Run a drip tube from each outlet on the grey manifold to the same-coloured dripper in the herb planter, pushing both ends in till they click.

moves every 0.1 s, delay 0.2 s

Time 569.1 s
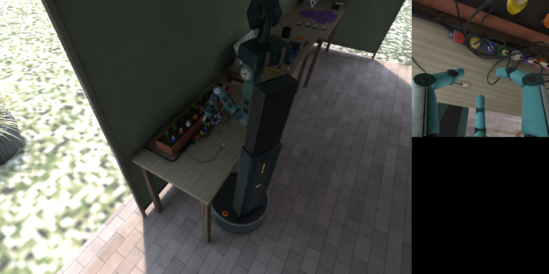C547 R503789563498600503573499569068t500458650i537521650m463521650e561753529

R500500499
hold
hold
hold
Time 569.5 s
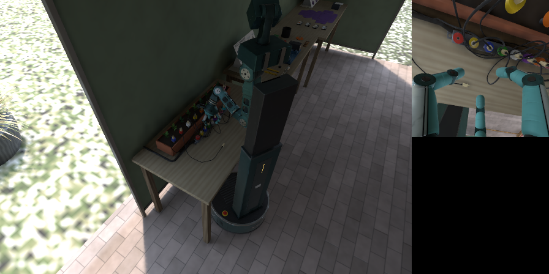C547 R503789562499600504573499569068t500458650i537521650m463521650e561753529

R506506495502495500500t500505494i496498493m505497493
R512513490503489499500
R512520486505482499500t500505494i496498493m504498493
R509523484507477498500t500506499i492495498m508495498
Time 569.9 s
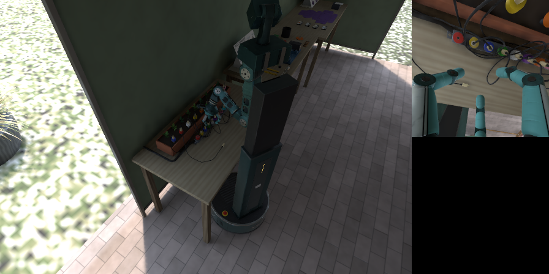C547 R504790562498600505571498570066t500459648i536521649m464521649e562753528

R507522482507474497500t500499501i499500499m500500499
R505519481507473497500t500502500i496498498m504498498
R506516480506473497500t500507498i490494494m510494494
R508513480506474497500t500500498i502501500m498501500
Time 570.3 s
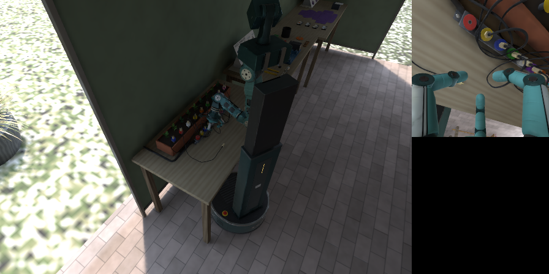C547 R508798555499599513546489588050t500465644i529517643m472516643e568752524

R510510481507474498500t500497499
R511508483507474498500
R511507485507474498500i504502501
R511505488507474498500m498501500
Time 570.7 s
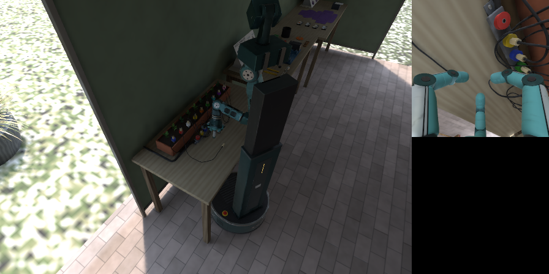C547 R511804548496597522509478597049t500466642i528516641m472516641e574751524

R511504491507473499500t500500499
R511504494507474499500t500502497i498499496m502499496
R511504496507474499500t500504496i498499499m503499499
R510504497507474499500t500509496i489494496m511494496
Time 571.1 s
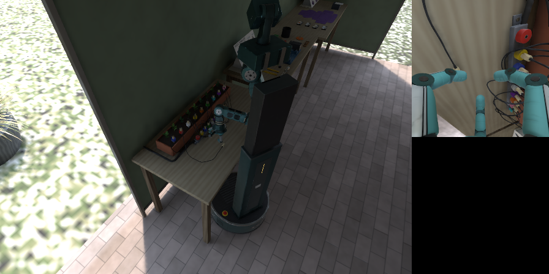C547 R516806542488595530471468590056t500464642i531518642m469518642e582750527

R509505499506473498500t500503497i497498497m503498497
R509507501505473498500t500503498m502499497
R508509502504475497500t500499499i499500498m501499498
R508509502503478497500t500500499i497498499m503498499
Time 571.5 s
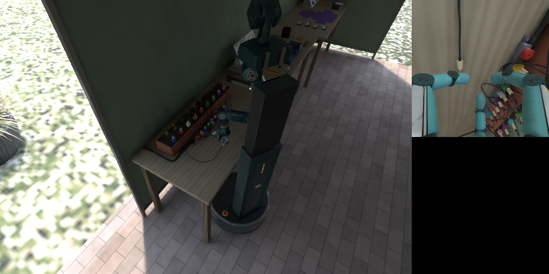C547 R519808541478592532439461569040t500471637i524514638m476514638e587748530

R507508501502482497500t500501500
R505507501501487498500t500502500m502499500
R503504501t500505500
R501501501500498500500t500505498i494497497m505497497
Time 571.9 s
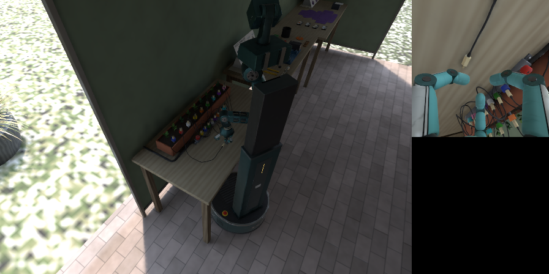C547 R523812542471592528419461544039t500470636i523513637m477513636e591747531

Rt500501500i499500500m501500500
Rt500502499i496498498m504498498
R500502499500501499500t500500501i502501501m498501501
R501514494498503494500i502501501m498501501
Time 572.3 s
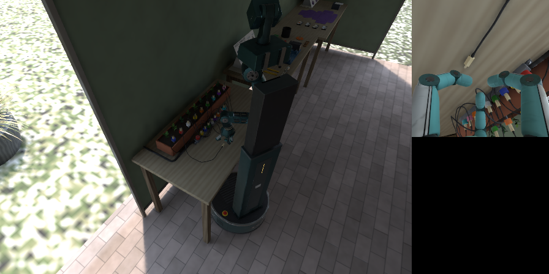C547 R523813542470592526416462539030t500475635i519511635m480511635e591746531

R502527489495505490500
R501530490494504489500
R501526495494501490500
R501520498495500492500
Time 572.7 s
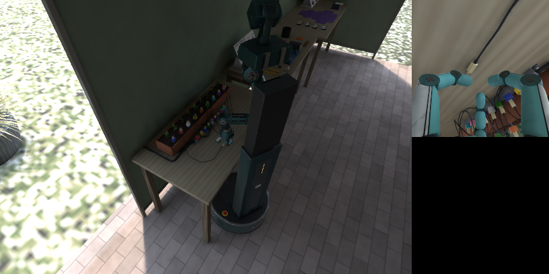C547 R524819540478594524415469543033t500475636i521512636m479512636e587748531

R501514499497500495500
R500508500498500497500
R500505500499500498500
hold
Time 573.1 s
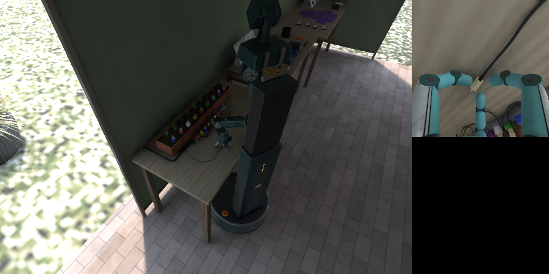C547 R525828538489598518413482546033t500475636i521512636m478512636e579751531

hold
hold
Rt500505500i496498500m504498500
hold
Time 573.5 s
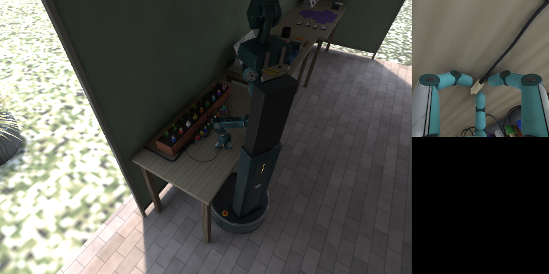C547 R525829538491598517413484546033t500475636i521512636m478512636e578751530

Ri496498500m504498500
Rt500503500i496498500m504498500
Ri496498500m504498500
Rt500503500i496498500m504498500
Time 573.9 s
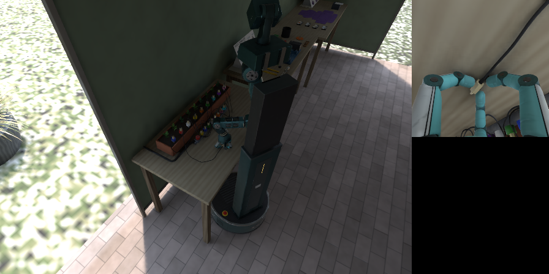C547 R525829538491598517413484546024t500480636i518510636m482510636e578751530

Rt500503500i496498500m504498500
Rt500499500i496498500m504498500
Ri496497500m501500500
Ri495497500
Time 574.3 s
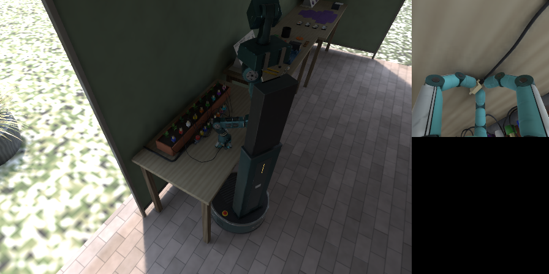C547 R525829538491598517413484546017t500482636i514508637m485509637e578751530

Ri495497500
Ri495497499
Ri499499499m501500499
Rt500504498i495497496m505497497
